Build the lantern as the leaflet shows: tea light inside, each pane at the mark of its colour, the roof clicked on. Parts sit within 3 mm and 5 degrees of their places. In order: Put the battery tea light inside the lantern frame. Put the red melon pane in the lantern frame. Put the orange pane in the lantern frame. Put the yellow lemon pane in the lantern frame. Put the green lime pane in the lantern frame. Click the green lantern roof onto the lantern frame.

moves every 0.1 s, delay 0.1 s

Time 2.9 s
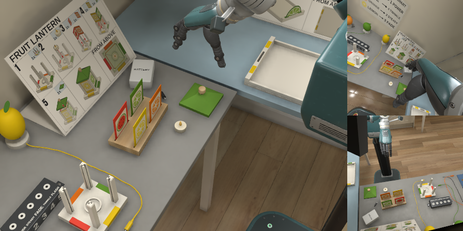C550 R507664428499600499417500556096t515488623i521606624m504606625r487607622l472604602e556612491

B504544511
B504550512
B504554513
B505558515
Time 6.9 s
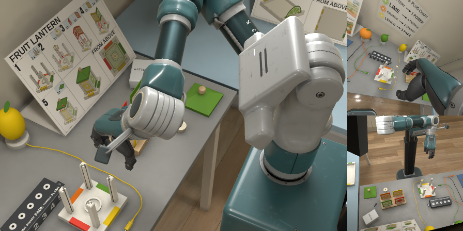C550 R468682377499600499429500571052t515512624i524579626m507580625r490540566l478539560e510617437

R518525544501514500500t500504500i500497500m500497500l501500499
R518525543501513500500t499500500i500499500m500499500
R519524543501513499500t500501500
R519524543501514499500i500501500
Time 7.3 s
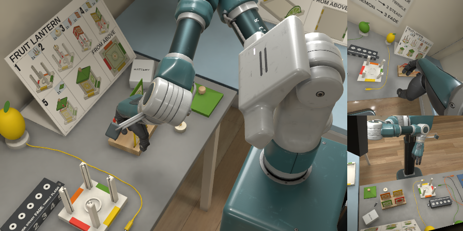C550 R475693397499600500445500584048t515515624i524577626m507578625r490540566l479539559e522626449

R518524543501514500500e536522523
R518525543501514500500e540522522
R518524543500514500500e543525519
R518524543501513500500e543527516
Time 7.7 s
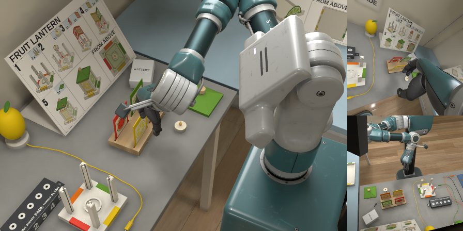C550 R483704416499600499464500593048t515515624i524578626m507578625r490540566l479539559e538636458

R518525543501513500500e543526512
R518525543501514500500e545528510
R518524543501514500500
R518524544501514500500
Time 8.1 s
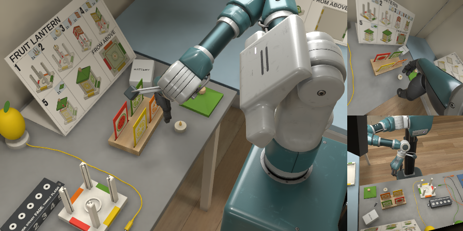C550 R489713434500600500481500598048t515515624i524578626m507578625r490540566l479539559e552645462

R517525543501513500500
R517529541500513500500
R515533536500512500500
R512537528501509500500
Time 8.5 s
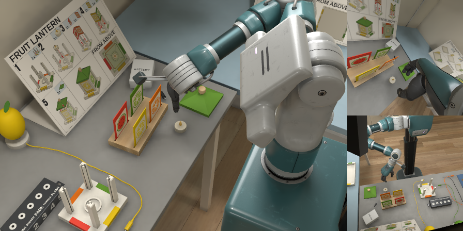C550 R496725453500600499501501600048t515515624i524578626m507578625r490540566l479539559e567654462

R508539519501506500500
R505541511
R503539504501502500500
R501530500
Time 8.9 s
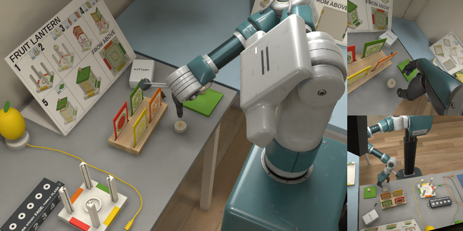C550 R499743461500600500508500600048t515515624i524578626m507578625r490540566l479539559e568658462

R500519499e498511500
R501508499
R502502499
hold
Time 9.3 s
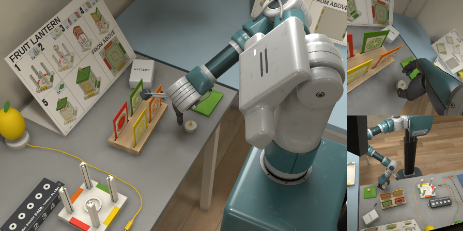C550 R500750461500600500509500600048t515515624i524578626m507578625r490540566l479539559e565663463

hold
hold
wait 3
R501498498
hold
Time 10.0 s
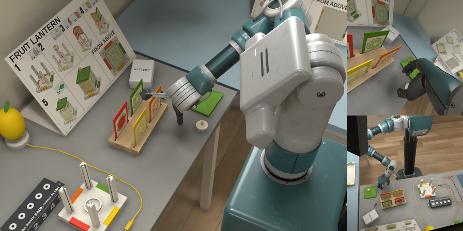C550 R500750461500600500509500600048t515515624i524578626m507578625r490540566l479539559e564662463

hold
hold
R502492499
R507484500
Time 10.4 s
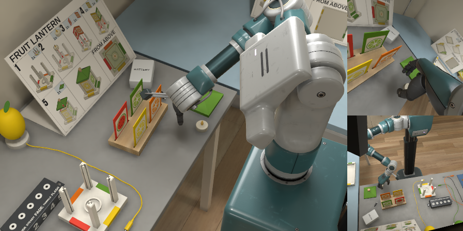C550 R500749461500600500509500600048t515515624i524578626m507578625r490540566l479539559e566662463

R520484501500500501500
R531489502
R535500502
R531509502
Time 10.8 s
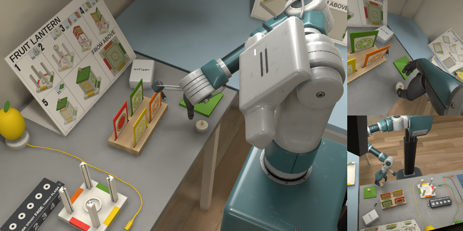C550 R509744462499600500509500600048t515515624i524578626m507578625r490540566l479539559e577662460

R519514500
R508513499
R502508499
hold
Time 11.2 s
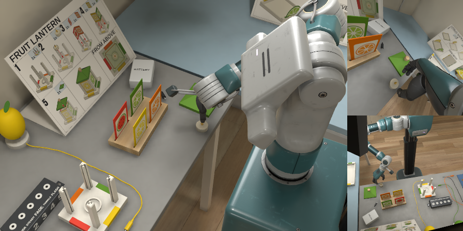C550 R516750463499600500509500600048t515515624i524578626m507578625r490540566l479539559e585663458

hold
hold
hold
R500509499
R500519499
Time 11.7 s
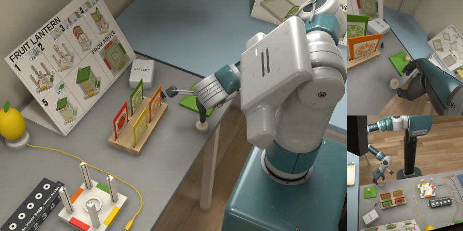C550 R516750463499600500509500600048t515515624i524578626m507578625r490540566l479539559e585663458

R500525499
R500526499
R501522499
R501517499t500503500i500497500m500497500
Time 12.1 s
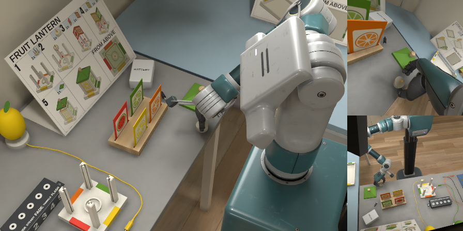C550 R516761463500600500509500600048t515515624i524578626m507578625r490540566l479539559e578665460

R501510499t500505500i500494500m500495500e499504500
R500505499m500495500
Rt500504500i500494500m500495500
Rt500504500i500494500m500495500
